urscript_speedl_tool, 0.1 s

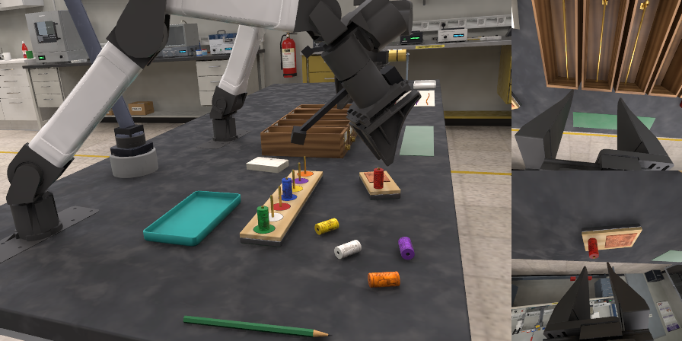R 193 217 693, 57 82 6, -12 1 99, 34. L 196 179 1023, -2 100 1, 46 0 89, 75. Camera 287, -2 31 95, 100 7 0

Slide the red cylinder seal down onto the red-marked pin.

speedl(in_tool([0.056, 0.004, 0.067, -0.03, 0.03, 0.00]), a=5) # right
rq_move(140) # right
speedl(in_tool([0.000, 0.000, 0.000, 0.00, 0.00, 0.00]), a=5) # left
rq_move(0) # left
